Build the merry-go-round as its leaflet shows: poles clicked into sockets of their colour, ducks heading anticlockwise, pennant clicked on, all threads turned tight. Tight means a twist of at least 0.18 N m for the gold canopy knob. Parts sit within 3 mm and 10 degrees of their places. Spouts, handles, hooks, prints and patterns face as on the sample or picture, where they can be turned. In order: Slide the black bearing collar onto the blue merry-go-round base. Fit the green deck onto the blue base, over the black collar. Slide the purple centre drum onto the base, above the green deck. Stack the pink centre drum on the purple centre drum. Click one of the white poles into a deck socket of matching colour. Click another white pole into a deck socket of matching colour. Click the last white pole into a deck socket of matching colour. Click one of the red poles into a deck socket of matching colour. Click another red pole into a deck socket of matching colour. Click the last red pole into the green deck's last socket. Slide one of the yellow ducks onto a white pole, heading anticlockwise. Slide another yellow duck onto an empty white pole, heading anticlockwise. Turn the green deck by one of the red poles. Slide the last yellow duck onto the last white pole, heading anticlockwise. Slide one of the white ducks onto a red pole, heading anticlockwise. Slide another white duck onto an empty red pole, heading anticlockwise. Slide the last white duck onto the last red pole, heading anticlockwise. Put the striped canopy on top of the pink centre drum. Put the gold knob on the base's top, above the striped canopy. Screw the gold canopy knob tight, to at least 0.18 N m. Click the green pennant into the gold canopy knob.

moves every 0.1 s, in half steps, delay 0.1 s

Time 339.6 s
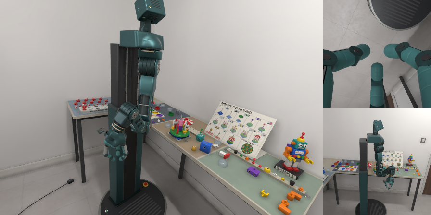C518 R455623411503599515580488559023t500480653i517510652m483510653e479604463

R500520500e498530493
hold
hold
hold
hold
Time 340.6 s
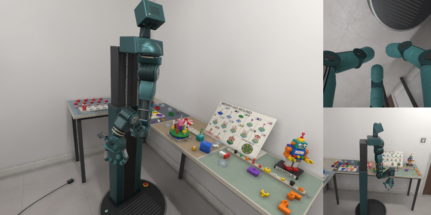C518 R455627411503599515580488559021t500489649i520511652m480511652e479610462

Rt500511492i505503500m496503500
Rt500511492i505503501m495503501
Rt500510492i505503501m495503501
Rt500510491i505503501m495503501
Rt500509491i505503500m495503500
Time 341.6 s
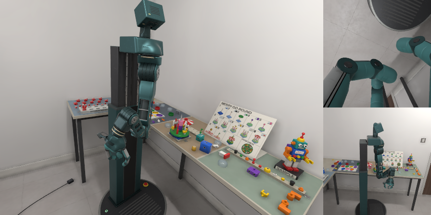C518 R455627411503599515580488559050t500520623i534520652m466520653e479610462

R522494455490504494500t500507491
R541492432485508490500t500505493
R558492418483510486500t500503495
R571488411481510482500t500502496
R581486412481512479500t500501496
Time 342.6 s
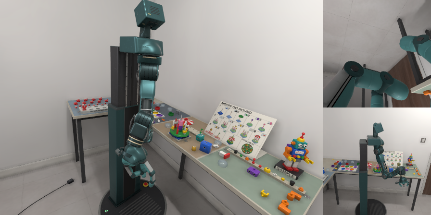C518 R492620373532594486585478548060t500530607i537521652m463521653e484605442

R606476451491514474500
R610474456492514472500
R611472460493516471500
R612472469495516472500t500500499
R613472477496516473500
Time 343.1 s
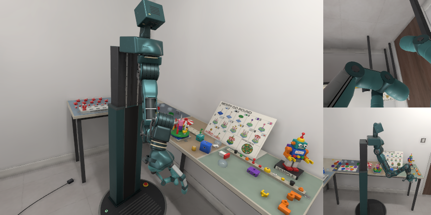C518 R522613360551582473583460538060t500530607i537521652m463521653e493600433

R613472483499516473500
R614472488502516473500t500500501
R615472497503516471500t500500501
R614472504505518473500
R612474510506518474500
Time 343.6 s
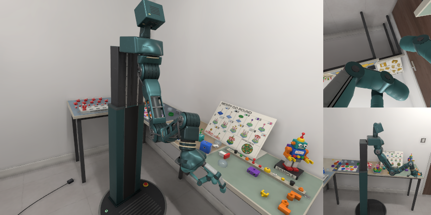C518 R554605356565567465576440526060t500530607i537521652m463521653e504595429

R611476517509518474500t500500499
R609480526512518476500
R607480532514518477500
R601482538514520477500
R598486545516520477500t500500501
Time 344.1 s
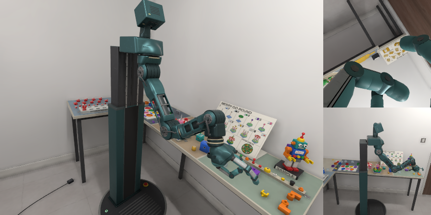C518 R584599363572556458563423506060t500530606i537521652m463521653e518589430

R594488553518520478500
R592492558520520483500
R587496565520520485500t500500499
R582500571522520487500t500499500
R575504578523522488500
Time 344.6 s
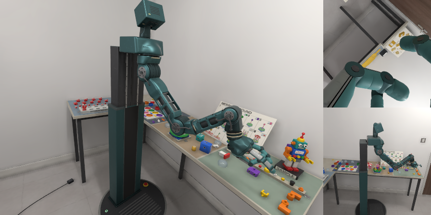C518 R611597380572551453547414478060t500530606i537521652m463521653e532584438

R569506583525522489500
R561512590525522492500
R555514593524522494500t500501500
R547518599524522496500
R539522603526522501500t500500499
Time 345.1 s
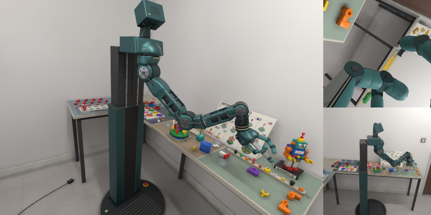C518 R627600402566556451534419453060t500529607i537521652m463521653e540582447

R531524607524522502500
R523526607524524502500
R514528611525524505500t500500501
R507530613524522509500
R499532614522522511500
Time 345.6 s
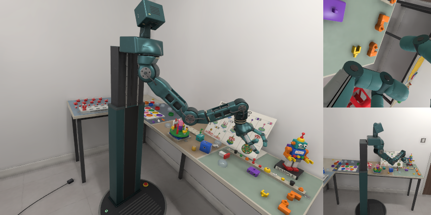C518 R633607432553570452523433429059t500529606i537521652m463521653e546580460

R491534614521522512500
R482536615520522514500t500500499
R473536613518522515500
R466536610517522517500
R459536609514522517500
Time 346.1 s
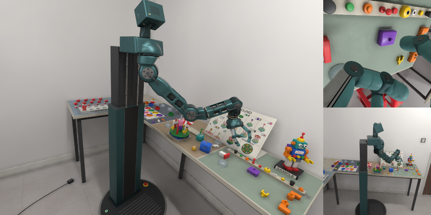C518 R627618467531585457513451414060t500529606i537521652m463521653e548580476

R453536607513522519500t500500501
R447536604512520520500
R442534595509520520500
R443532580507518519500t500500499
R453528557506512515500t500500499
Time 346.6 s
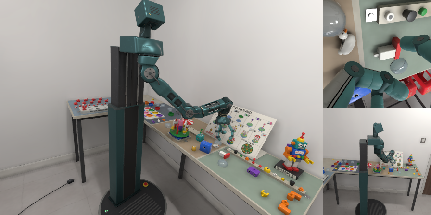C518 R613627492509591461505460408060t500529607i537521652m463521653e546582486

R465522536504508511500
R482510516t500500501
R495504503
R500500500
hold
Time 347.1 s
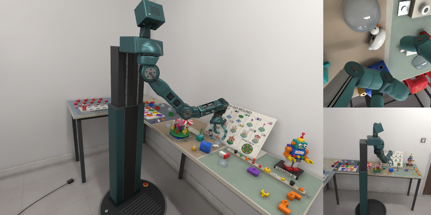C518 R607631499501593462502462407060t500529607i537521652m463521653e544584489

R501502498502500501500t500500499
R501512496506500505500
R501524493511498509500
R501530490511498512500
R501532490511498512500
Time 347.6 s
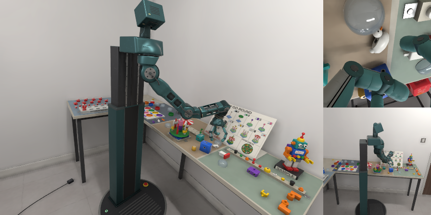C518 R607635498496594467505467406060t500529606i537521652m463521653e545583488

R502536494508498509500
R500538497
R501532498502500501500
R498526499
R500512500t500500501
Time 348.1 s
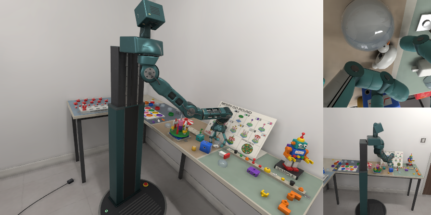C518 R607644497491595472508472404060t500529606i537521652m463521653e548580486

hold
hold
R500504500
hold
R500504500t500500499
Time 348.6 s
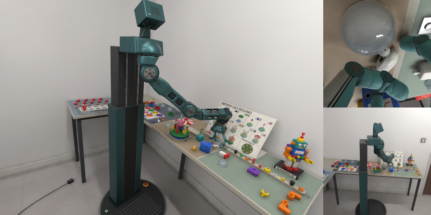C518 R607645497491596472507472404059t500529607i537521652m463521653e548580486

Ri500500501
Ri501500501
R500504500502500501500
hold
Rm505497500
Ri496498501
hold
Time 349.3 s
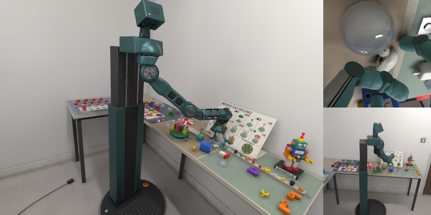C518 R607645497492596472507473404058t500529606i536521652m464521653e548580486

Rm505497500
Rm505497500
Ri498499501m505497500
Rm505497500
Rm503498500
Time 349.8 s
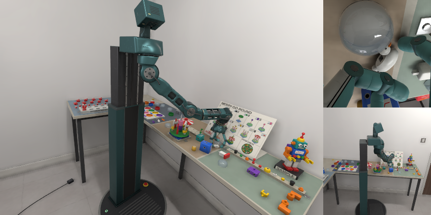C518 R607645497492596472507472404051t500529606i535520653m472516653e548580486

hold
hold
hold
R497502500502500501500i499499500
R500498500500500500500
hold
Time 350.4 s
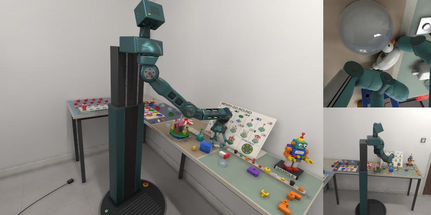C518 R607645497492596472507473404049t500529606i535520654m475515653e548580486

hold
R500498500t500500499
hold
hold
Rt500500501
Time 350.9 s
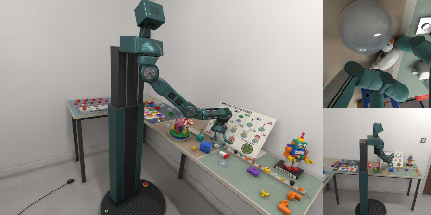C518 R607644497492596472507472404048t500529605i534519654m475515653e548580486

R500500500500502500500
R498500499500508500500
R496500499500514500500
R493500499500516500500t500500499
R491500498500518500500
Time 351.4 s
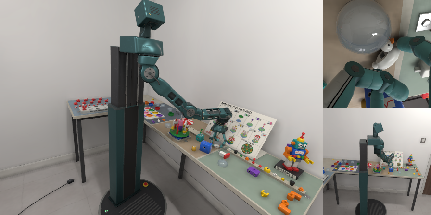C518 R607644497490596473500472404048t500529606i534519654m475515653e548580486

R493500496500520500500
R493500496500520500500t500500501
R493500499500518500500
R493500499500518500500
R494500498500518500500
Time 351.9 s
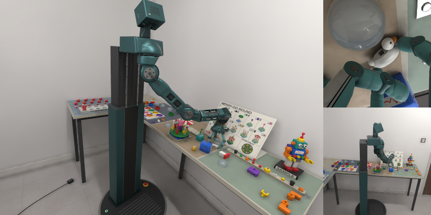C518 R605644496485596475483473405048t500529606i534519654m475515653e545584485

R493500496500518500500t500500499
R493500496500520500500
R494500498500520500500
R493500499500518500500t500500501
R493500499500516500500
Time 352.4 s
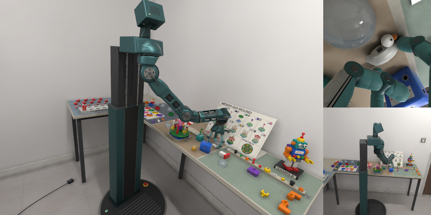C518 R603644496481596478466473410048t500530605i534519654m475515653e543586484

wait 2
R500500500500500500500t500500499
hold
Ri503501500m497501500
Rt500500501i502501499
hold
Ri502501499m497502500
